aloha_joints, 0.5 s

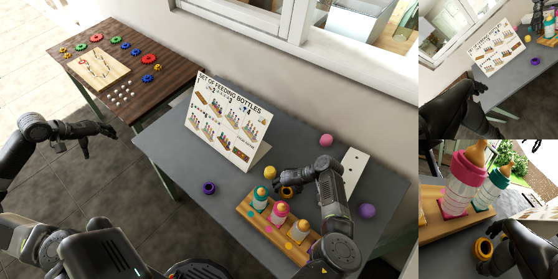R joints 78 30 -85 44 120 -81 -97, 560 -219 29, 0 0 -100, -25 97 0, 62, tips 15 8 124, 23 86 126, 6 84 126, -10 40 66, -21 39 60. L joints 101 103 -71 118 103 -77 -2, 331 434 293, 0 -1 -100, -94 34 0, 96, tips 15 12 123, 21 -106 124, 4 -106 125, -13 -107 122, -28 -104 102. Torso joints 279. Base. Camera 97 -199 974, 49 33 -81, 45 -89 -10
[1.763, 1.801, -1.247, 2.067, 1.802, -1.340, -0.036, 1.00, 0.015, 0.012, 0.123, 0.021, -0.106, 0.124, 0.004, -0.106, 0.125, -0.013, -0.107, 0.122, -0.028, -0.104, 0.102, 1.353, 0.524, -1.484, 0.764, 2.102, -1.416, -1.700, 0.64, 0.015, 0.008, 0.124, 0.023, 0.086, 0.126, 0.006, 0.084, 0.126, -0.010, 0.040, 0.066, -0.021, 0.039, 0.060, 0.279, 0.000, 0.000, 0.000]

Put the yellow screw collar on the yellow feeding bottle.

[1.763, 1.801, -1.247, 2.067, 1.802, -1.340, -0.036, 1.00, 0.015, 0.012, 0.123, 0.021, -0.106, 0.124, 0.004, -0.106, 0.125, -0.013, -0.107, 0.122, -0.028, -0.104, 0.102, 1.333, 0.510, -1.479, 0.735, 2.095, -1.407, -1.723, 0.47, 0.015, 0.016, 0.124, 0.023, 0.078, 0.126, 0.006, 0.072, 0.125, -0.010, 0.040, 0.066, -0.021, 0.039, 0.059, 0.279, 0.000, 0.000, 0.000]
